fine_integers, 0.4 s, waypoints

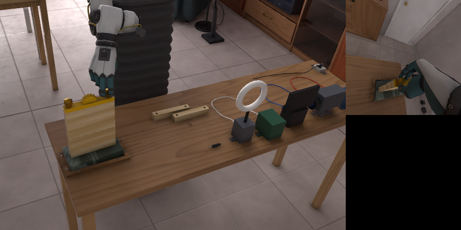R 577 -323 267, 0 0 -100, 87 -49 0, 16, tips 12 31 124, 24 61 125, 4 63 125, -10 43 56, -22 42 51. Base. Camera 1500 -619 968, -67 39 -63, 44 89 8
57670,-32348,26697,-27090,-15836,-10,1592,1207,3126,12364,2376,6115,12490,368,6321,12490,-1025,4309,5614,-2186,4158,5115,0,0,0

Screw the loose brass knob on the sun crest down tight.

57562,-32378,26699,-27581,-15109,0,139,2279,6839,10557,2027,4202,11684,481,4471,11601,-1039,4339,5599,-2114,4070,5187,-3,-1,-3
